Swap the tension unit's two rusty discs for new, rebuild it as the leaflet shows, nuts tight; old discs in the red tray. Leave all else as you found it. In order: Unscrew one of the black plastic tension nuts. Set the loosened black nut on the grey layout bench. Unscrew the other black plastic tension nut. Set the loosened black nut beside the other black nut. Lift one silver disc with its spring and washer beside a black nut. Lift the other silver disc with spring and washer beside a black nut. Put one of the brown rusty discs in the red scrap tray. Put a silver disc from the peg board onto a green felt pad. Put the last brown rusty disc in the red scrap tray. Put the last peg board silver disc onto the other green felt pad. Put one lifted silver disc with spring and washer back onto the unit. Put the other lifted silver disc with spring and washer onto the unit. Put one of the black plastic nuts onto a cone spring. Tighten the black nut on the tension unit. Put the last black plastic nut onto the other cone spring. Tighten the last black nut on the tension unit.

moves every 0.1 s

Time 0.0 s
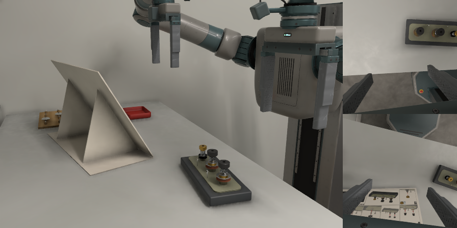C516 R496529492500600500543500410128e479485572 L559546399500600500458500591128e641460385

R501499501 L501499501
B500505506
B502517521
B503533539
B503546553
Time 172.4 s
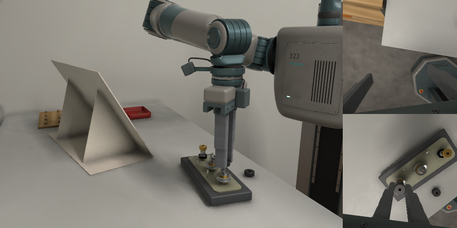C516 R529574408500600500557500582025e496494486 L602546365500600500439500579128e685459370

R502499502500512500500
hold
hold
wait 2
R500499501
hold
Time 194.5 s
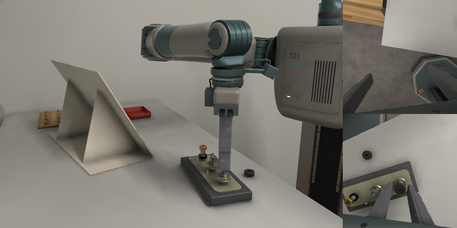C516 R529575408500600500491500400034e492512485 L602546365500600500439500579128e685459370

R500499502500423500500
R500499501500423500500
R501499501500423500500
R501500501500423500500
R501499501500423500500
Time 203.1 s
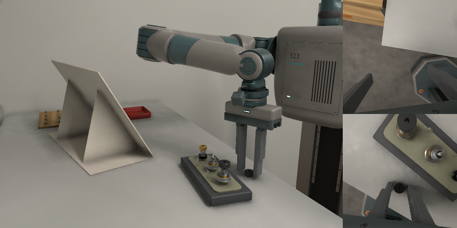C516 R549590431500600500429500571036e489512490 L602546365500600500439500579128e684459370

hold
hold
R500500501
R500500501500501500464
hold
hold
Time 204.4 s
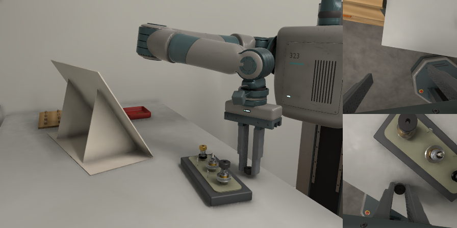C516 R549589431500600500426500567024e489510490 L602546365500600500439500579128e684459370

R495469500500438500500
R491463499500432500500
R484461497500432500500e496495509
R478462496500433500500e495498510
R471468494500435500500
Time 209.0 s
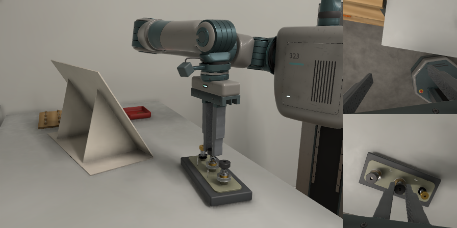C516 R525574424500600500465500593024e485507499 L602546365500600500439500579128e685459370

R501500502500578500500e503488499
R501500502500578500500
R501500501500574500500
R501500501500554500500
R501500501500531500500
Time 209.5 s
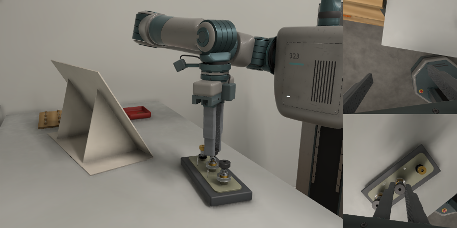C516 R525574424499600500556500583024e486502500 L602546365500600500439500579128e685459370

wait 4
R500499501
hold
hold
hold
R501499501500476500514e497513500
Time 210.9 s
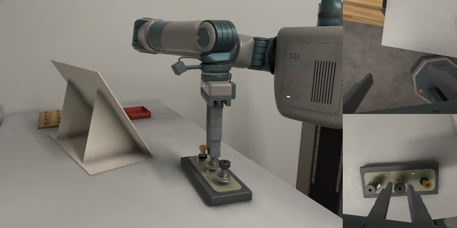C516 R525574424500600500484500599034e485507499 L602546365500600500439500579128e685460370

R500499501500422500500
R500500501500422500500
R500499501500422500500
R500499501500422500500
R500499501500422500500e500507498
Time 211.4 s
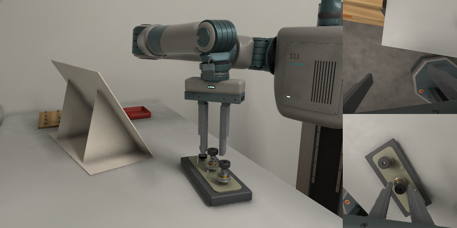C516 R525574424500600500405500533034e484512499 L602546365500600500439500579128e685460370

R500500502500422500500
R500499502500422500500
R500499502500422500500
R500499501500422500500
R500499501500423500500
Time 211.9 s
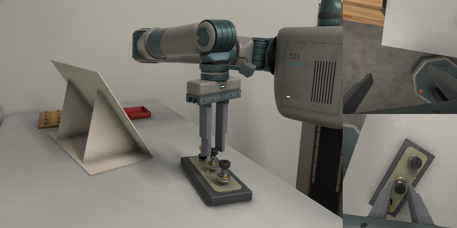C516 R525574424500600500427500432034e484515498 L602546365500600500439500579128e685460370

R500500501500423500500
R501499501500423500500
R501499501500422500500e500504499
R501499502500422500500
R500499501500422500500
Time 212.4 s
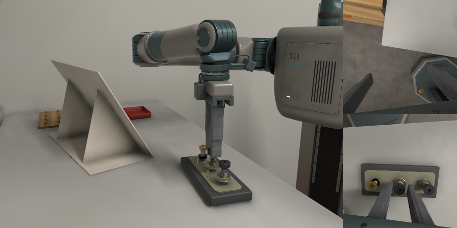C516 R525574424500600500525500403034e484517498 L602546365500600500439500579128e685459370

R500500502500422500500
R500500501500422500500
R500499501500422500500
R500499501500422501500
R500499501500426501500
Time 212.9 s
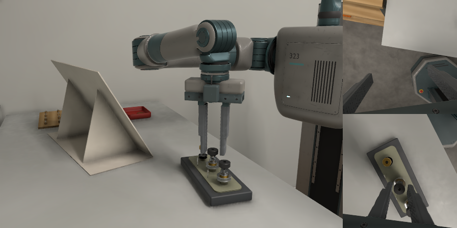C516 R525574424500600500597500477034e484520498 L602546365500600500439500579128e685459370

R500499501500446500500
R500499501500474500466e500494501
R500499501499512500500e500481503
R501499502499544500500
R501499502500565500500
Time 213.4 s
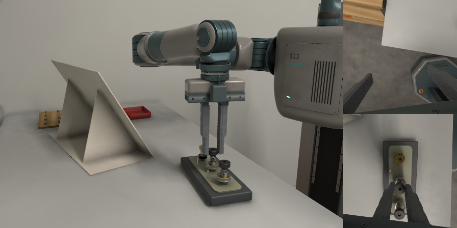C516 R525574424500600500600500504024e484516498 L602546365500600500439500579128e685460370

R501499502500575500500
R501499502500577500500e501491500
R501499502500578500500
R501499502500578500500
R501499502500578500500
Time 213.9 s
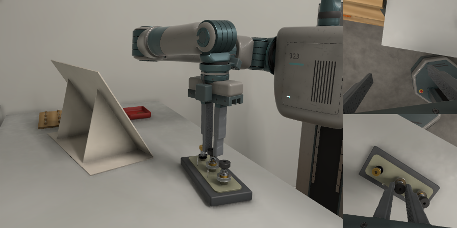C516 R525574424500600500554500416024e484513499 L602546365500600500439500579128e685459370

R502499502499578500500e501490501
R502499501499578500500
R502499501499578499500
R502499501499578499500
R502499501499578499500
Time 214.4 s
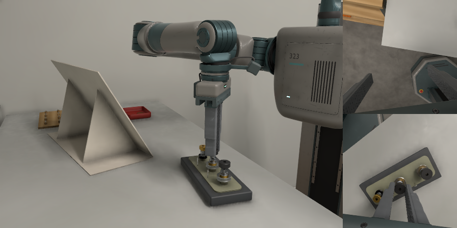C516 R525574424500600500451500413024e485509499 L602546365500600500439500579128e685460370

R501499501499578500500
R501499501499578500500e502489500
R501499501499578500500
R501499501499578500500
R501499501499578500500
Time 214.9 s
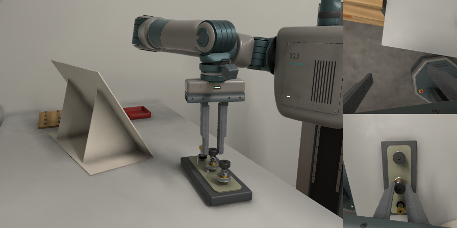C516 R525574424500600500400500503024e485505499 L602546365500600500439500579128e685459370

R501499501499578500500e503488500
R501499501500578500500
R501499501500578500500
R501499501500578500500
R501499501500578500500
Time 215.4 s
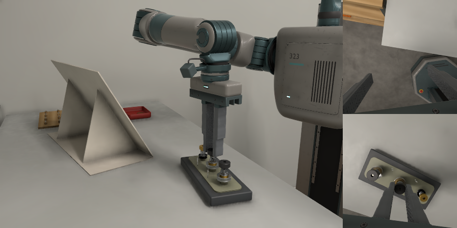C516 R525574424500600500455500589024e486500500 L602546365500600500439500579128e685460370

R501499501500578500500e505485498
R501499501500577500500
R501499501500573500500
R501499502500554500500
hold
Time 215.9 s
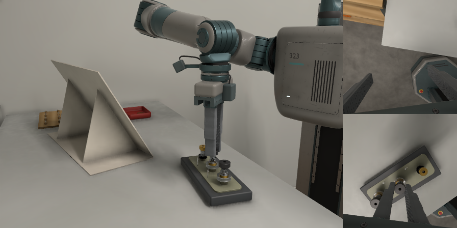C516 R525574424500600500553500585024e488494500 L602546365500600500439500579128e685459370

R501499502500512500500
hold
hold
hold
R501499502500476500515
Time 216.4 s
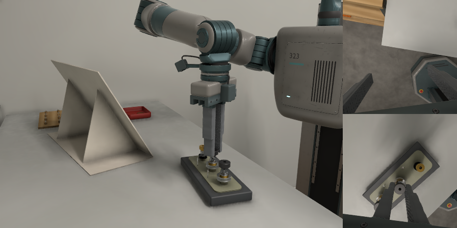C516 R525574424500600500562500579024e488493500 L602546365500600500439500579128e685459370

R501499502500452500510
R500499501499431500500
R499500501500424500500e496515499
R499499501500423500500
R500500501500423500500
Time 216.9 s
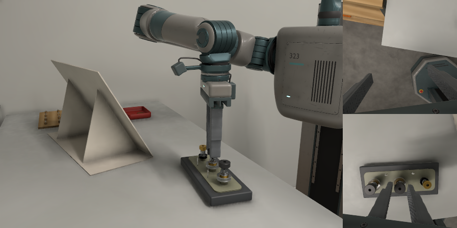C516 R525574424500600500484500599034e487498500 L602546365500600500439500579128e685459370

R500499501499422500500
R500499501499422500500
R500499502500422500500
R500499501500422501500e498510499
R500499501500422501500
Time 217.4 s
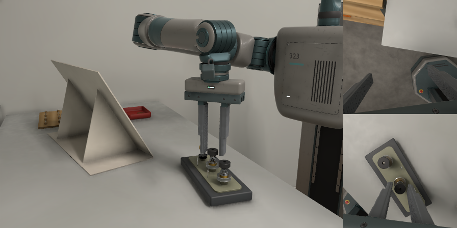C516 R525574424500600500405500533034e485504500 L602546365500600500439500579128e685459370

R501499501500422500500
R501499501500422500500
R500500501500423500500
R500500501500423500500
R500499502500422500500
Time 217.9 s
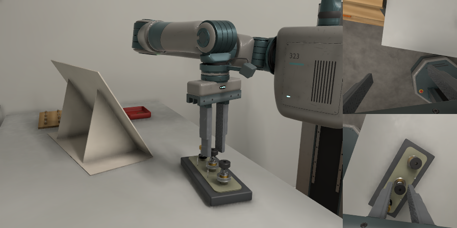C516 R525574424500600500427500432034e485508499 L602546365500600500439500579128e685459370

R500499502500422500500e499509499
R500499501500422500500
R500499501500422501500
R500500501500422501500
R501499501500422500500
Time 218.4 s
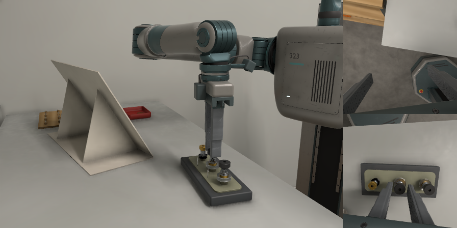C516 R525574424500600499526500403034e484512499 L602546365500600500439500579128e685459370

R501499502500422500500
R500499502500423500500e500505499
R500499501500423501500
R500499501500422501500
R500499501500426501500
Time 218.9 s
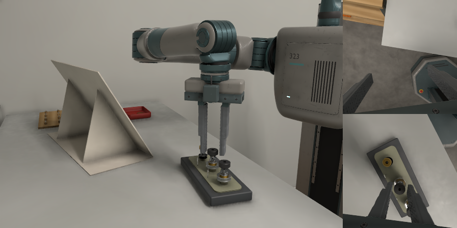C516 R525574424500600499597500477034e484514499 L602546365500600500439500579128e685460370

R500500501500446500500
R500500501500474500466
R500499501500512500500
R501499501500544500500
R501499502500565500500
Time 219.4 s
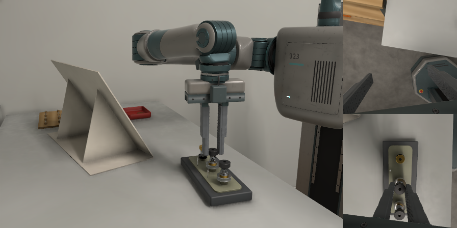C516 R525574424500600500600500504025e484516498 L602546365500600500439500579128e685460370

R501499502500574500500
R501499502500577500500e501491500
R501499502500578500500
R501499502500578500500
R501499501500578500500
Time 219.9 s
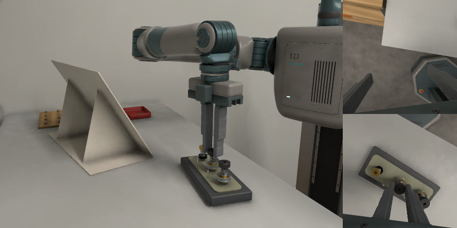C516 R525574424500600500554500416025e484513499 L602546365500600500439500579128e685460370

R501499501500578500500
R501499501499578500500
R501499501499578500500e501490501
R501499501499578500500
R501499501499578500500
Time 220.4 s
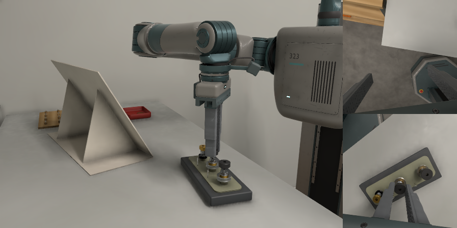C516 R525575424500600500451500413025e485509499 L602546365500600500439500579128e685459370

R501499501499578500500
R501499501499578500500
R501499501499578500500e502490500
R501499501499578500500
R501499501499578500500
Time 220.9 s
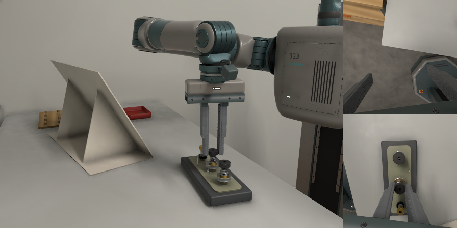C516 R525575424500600500400500503025e485505499 L602546365500600500439500579128e685460370

R501499501499578500500
R501499501500578500500e503486500
R501499501500577500500
R501499501500577500500
R501499501500578500500
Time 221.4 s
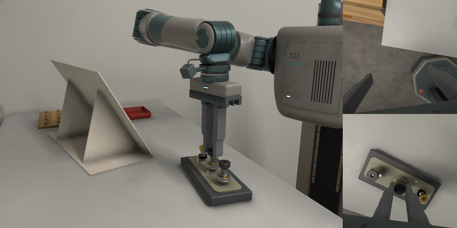C516 R525575424500600500455500589025e486500500 L602546365500600500439500579128e685459370

R501499501500578500500
R501499501500578500500
R501499501500574500500
R501499501500554500500e504488500
R501499502500531500500
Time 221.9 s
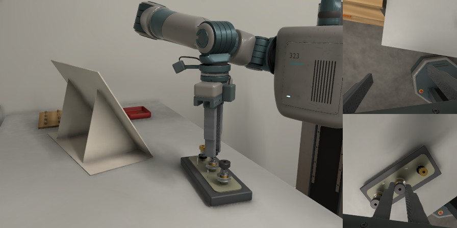C516 R525575424500600500553500585025e488495500 L602546365500600500439500579128e685459370

hold
hold
hold
hold
R501499501500475500514
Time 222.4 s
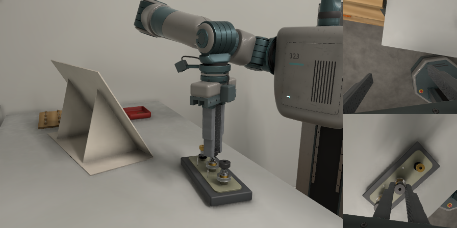C516 R525575424500600500562500579025e488493500 L602546365500600500439500579128e685459370

R501499501500451500509
R500499501500431500500
R499499502500425500500
R500499501500423500500
R500499502500423500500e497514498
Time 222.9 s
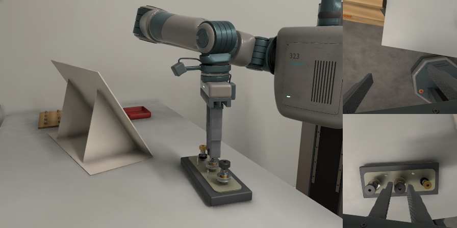C516 R525575424500600500484500599034e486499500 L602546365500600500439500579128e685459370

R500499501499422500500
R500499502500422500500
R500499501499422500500
R500500501500422501500
R500500501500422500500e498512499
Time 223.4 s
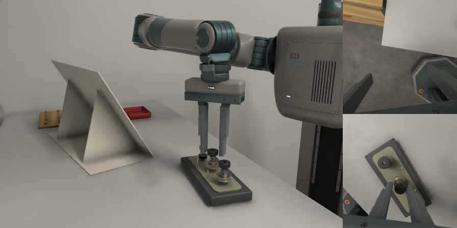C516 R525574424500600500405500532034e485504500 L602546365500600500439500579128e685459370

R501499501500422500500
R500499501500423500500
R500499501500423500500
R500499501500422500500
R500499502500422500500e499509499
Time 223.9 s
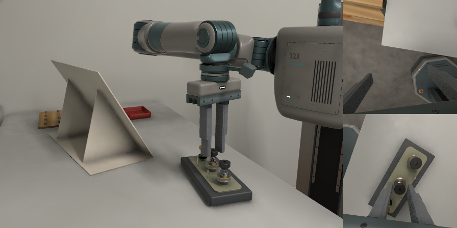C516 R525574424500600500427500432034e485509499 L602546365500600500439500579128e685459370

R501500502500422500500
R500499501500422500500
R500499501500422500500
R500499501500422500500
R501499501500422500500
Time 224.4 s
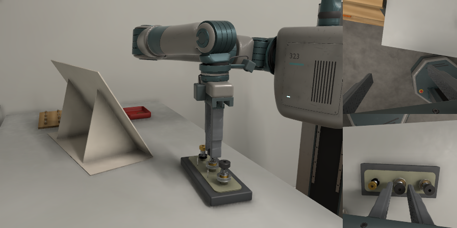C516 R525574424500600500526500403034e484512499 L602546365500600500439500579128e685459370

R501499502500423501500e500507498
R501499501500423501500
R500499501500422500500
R500500501500422500500
R499500502500426500500
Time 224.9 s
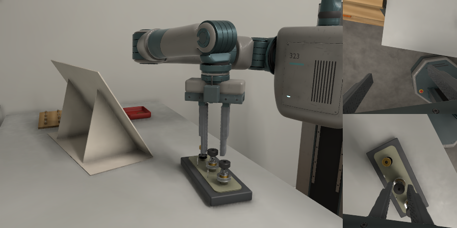C516 R525574424500600500597500477034e484516498 L602546365500600500439500579128e685459370

R500499502500446500500
R500499501500473500466
R501499501500512500500e501495499
R501500501500544500500
R501500501500566500500
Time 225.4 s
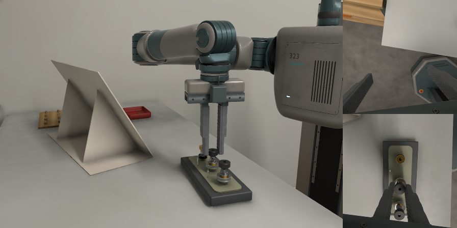C516 R525574424500600500600500505024e484516498 L602546365500600500439500579128e685459370

R501500501500575500500
R501500501500578500500
R501500501500578500500
R501500501500578500500
R501500501500578500500
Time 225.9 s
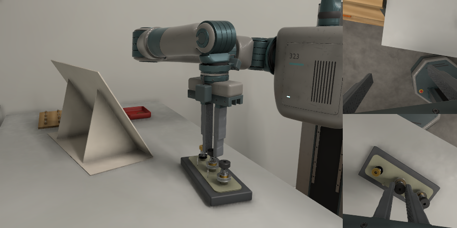C516 R525574424500600500554500416024e484513499 L602546365500600500439500579128e685460370

R501500501500579500500e501491500
R501500501500579500500
R501500501500578500500
R501500501500578500500
R501500501500578500500
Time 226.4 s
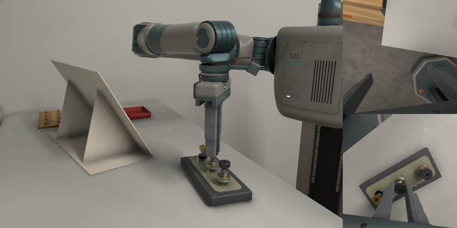C516 R525575424500600500451500413024e484510499 L602546365500600500439500579128e685459370

R501500501500578500500e502489500
R501500501499578500500
R501500501499577500500
R501500501499578500500
R501500501499578500500
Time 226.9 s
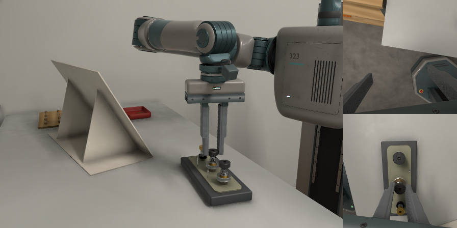C516 R525575424500600500400500502024e485505499 L602546365500600500439500579128e685459370

R501500501500578500500
R501500501500577500500e503487500
R501500501500577500500
R501500501500578500500
R501500501500578500500
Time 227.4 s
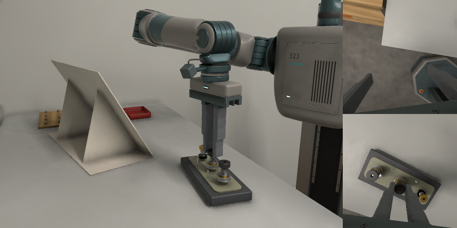C516 R525575424500600500455500589024e486500500 L602546365500600500439500579128e685459370

R501500501500578500500
R501500501499578500500
R501500501499574500500
R501500501499554500500
hold
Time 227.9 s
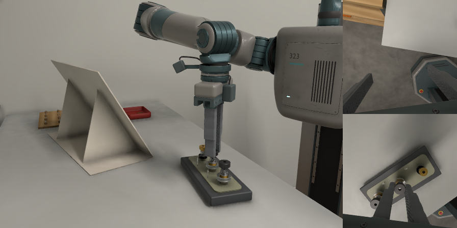C516 R525575424500600500553500585024e487495500 L602546365500600500439500579128e685459370

R501500501500512500500
hold
hold
hold
R500499501
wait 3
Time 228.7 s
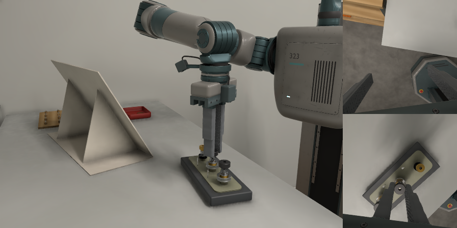C516 R525575424500600500562500579024e488495500 L602546365500600500439500579128e685460370

R501499501500478500514
R501500501500456500510
R501500502500436500500
R500499502500427500500
R500499502500424500500
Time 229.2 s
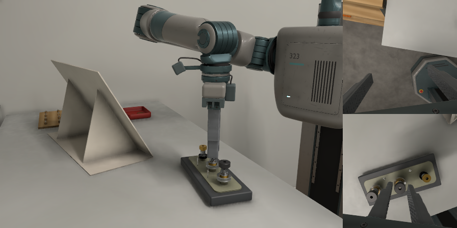C516 R525575424500600500510500600034e487498500 L602546365500600500439500579128e685459370

R500499501500423500500
R500500501500422500500
R500499501500422500500e497512500
R500499501500422500500
R501499502500422500500
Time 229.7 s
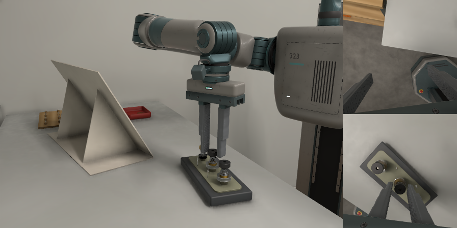C516 R525575424500600500417500556034e485504499 L602546365500600500439500579128e685459370

R501500501500422500500
R500499501500422500500
R500500501500423500500
R500499501500423500500e499509499
R500499502500423500500
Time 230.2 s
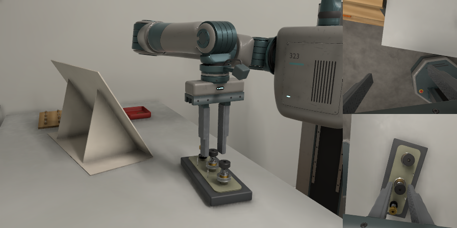C516 R525575424500600500412500453034e484509499 L602546365500600500439500579128e685459370

R500499502500422500500
R500499501500422500500
R500499501500422500500
R500500501500422501500
R501500501500422500500e500507498
